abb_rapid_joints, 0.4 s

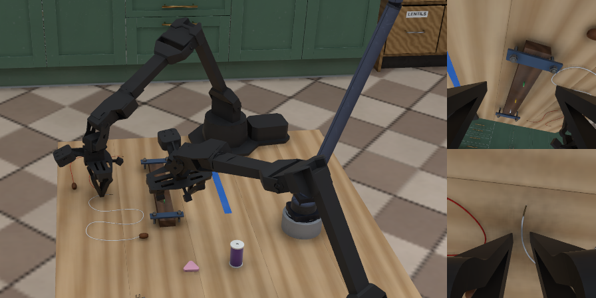R joints 28 28 91 -1 59 25, 465 -255 812, 2 -1 -100, -6 100 -1, 16. L joints 60 33 72 22 49 -35, 308 -72 898, -2 -54 -84, 99 9 -8, 66. Camera 670 1392 1888, -27 -83 -49, -96 29 5
T_ROB_R: MoveAbsJ [28.3,28.3,91.3,-1.0,59.5,25.4], vmax, fine, tool0;
T_ROB_R: g_MoveTo 16.4;
T_ROB_L: MoveAbsJ [59.7,32.6,72.4,22.4,49.1,-34.5], vmax, fine, tool0;
T_ROB_L: g_MoveTo 66.0;

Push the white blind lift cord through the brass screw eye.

T_ROB_R: MoveAbsJ [28.3,28.2,91.3,-0.5,59.4,25.2], vmax, fine, tool0;
T_ROB_R: g_MoveTo 10.9;
